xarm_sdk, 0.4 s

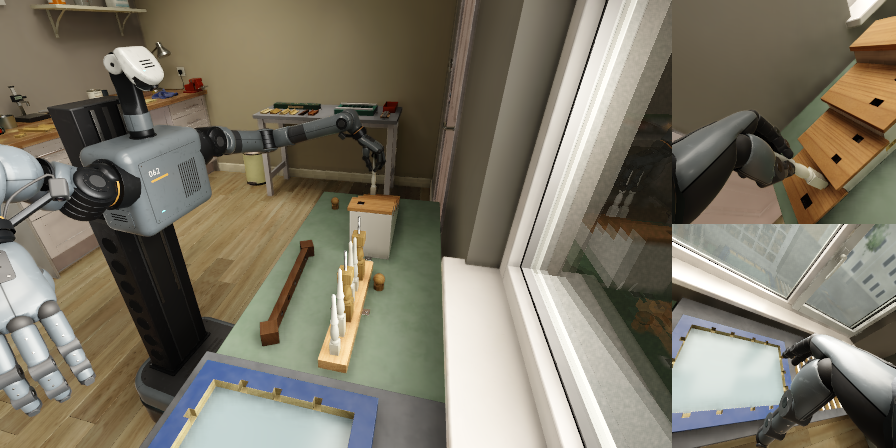R 471 -546 383, 1 0 -100, 91 -42 0, 96, tips 17 -13 122, 29 106 123, 6 107 125, -18 107 121. L 560 594 204, 5 3 -100, -100 4 -5, 4, tips 17 -37 124, 24 -57 124, 6 -59 125, -14 -43 57. Base. Camera 872 -682 703, -30 81 -50, 94 34 -2
right.set_servo_cartesian([471.2, -546.3, 382.6, 179.8, -0.3, 65.0])
right.set_gripper_position(850)
right.move_thumb(16.9, -12.8, 121.9)
right.move_index(29.1, 106.0, 123.5)
right.move_middle(5.6, 107.0, 124.6)
right.move_ring(-18.0, 106.9, 121.1)
left.set_servo_cartesian([560.5, 593.7, 204.3, -177.4, 2.1, -92.2])
left.set_gripper_position(39)
left.move_thumb(17.1, -37.0, 123.8)
left.move_index(24.4, -56.6, 124.0)
left.move_middle(5.6, -59.1, 124.6)
left.move_ring(-13.6, -42.8, 56.5)
base.move(0.0, 0.0, 0.0)

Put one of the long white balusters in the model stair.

right.set_servo_cartesian([471.4, -546.1, 382.7, 179.8, -0.2, 65.0])
right.move_thumb(16.8, -12.7, 121.9)
right.move_index(29.1, 105.9, 123.5)
right.move_ring(-18.0, 106.8, 121.1)
left.set_servo_cartesian([561.5, 594.3, 195.4, -177.4, 2.1, -92.2])
left.set_gripper_position(0)
left.move_thumb(17.2, -47.4, 120.6)
left.move_index(24.4, -52.9, 123.5)
left.move_middle(5.6, -51.4, 121.0)
left.move_ring(-13.4, -42.5, 55.9)
base.move(-0.1, 0.0, 0.0)
